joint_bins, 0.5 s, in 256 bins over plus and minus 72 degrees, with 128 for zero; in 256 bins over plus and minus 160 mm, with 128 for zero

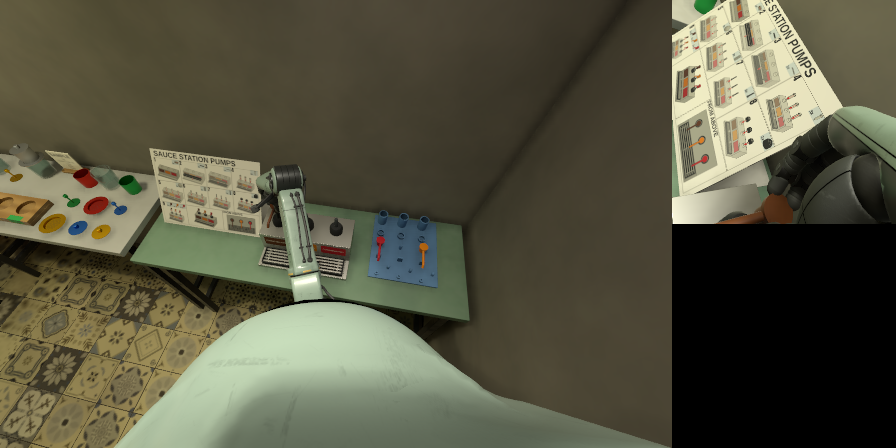R joints -5 21 96 12 -80 -21, 693 112 221, 5 -2 -100, 89 45 4, 22, tips 19 35 148, 31 77 149, 8 76 150, -13 51 67. Torso joints 737. Base. Head -8 56. Camera 100 -10 945, 55 -8 -83, -14 -99 0

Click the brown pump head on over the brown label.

128 127 126 128 131 127 49 126 105 136 130 139 131 129 140 133 128 128 128 128 128 128 128 128 128
